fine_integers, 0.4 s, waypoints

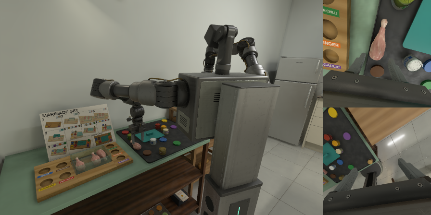R 561 -279 1178, 0 0 -100, 0 -100 0, 110. L 418 321 852, 0 0 -100, 35 -94 0, 62. Base. Camera -564 490 1402, 90 -31 -30, -31 -95 3
56057,-27937,117841,-31410,-1,6,11000,41831,32090,85222,30895,5599,-35,6156,0,0,0

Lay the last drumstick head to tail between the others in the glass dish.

56063,-27904,117840,-31411,-6,4,11000,41798,32312,80765,30889,5604,21,6156,1,0,1
